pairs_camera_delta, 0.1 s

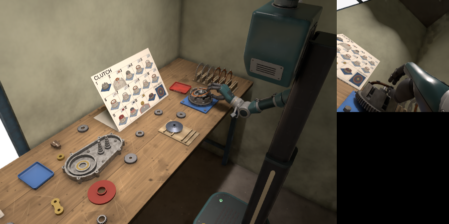R 227 -112 1423, -78 -9 62, -25 -87 -43, 13, tips 15 32 124, 23 60 126, 6 61 125, -10 42 57, -22 41 52. Base. Camera 861, 2 -79 -61

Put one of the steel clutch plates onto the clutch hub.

position x=+1 y=-1 z=-2 rotation rx=-2.8 ry=+2.9 rz=-3.1 grip=+10 thumb thumb_x=+0 thumb_y=-4 thumb_z=+0 index index_x=+0 index_y=+6 index_z=+0 middle middle_x=+0 middle_y=+4 middle_z=+0 ring ring_x=+0 ring_y=-1 ring_z=+7 little little_x=+1 little_y=-1 little_z=+3 | base forward=+0 left=+0 turn_left=+0.0
